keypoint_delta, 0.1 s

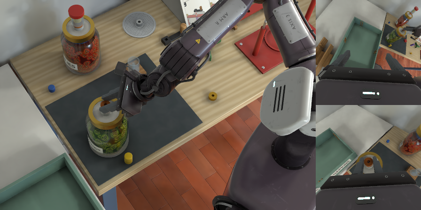R -93 1212 720, -71 70 8, 12 1 99, 27. L -104 1080 237, -36 73 58, 65 -25 72, 110. Base. Camera 1433, 3 86 51, 100 -4 0

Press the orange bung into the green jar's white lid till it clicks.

R500504499502500511500499491 L500500500 B500500500
